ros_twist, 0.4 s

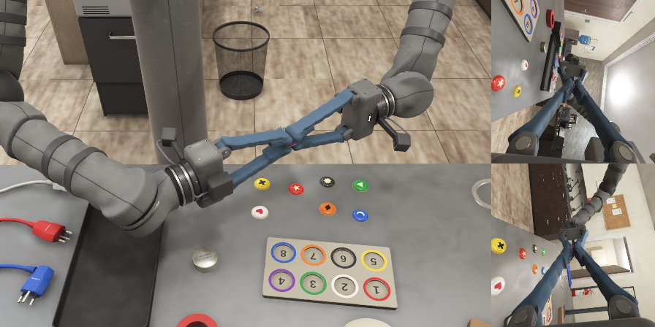R 479 -33 864, 3 100 0, 0 0 100, 3. L 481 -6 864, -3 -100 0, 0 0 100, 3. Camera 939 -405 1383, -60 40 -69, 55 84 0

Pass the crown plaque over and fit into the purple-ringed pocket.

right_twist: {linear: {x: 0.000, y: 0.000, z: 0.000}, angular: {x: 0.00, y: 0.00, z: 0.00}}
right_gripper: {position: 0.001}
left_twist: {linear: {x: 0.000, y: 0.000, z: 0.000}, angular: {x: 0.00, y: 0.00, z: 0.00}}
left_gripper: {position: 0.016}
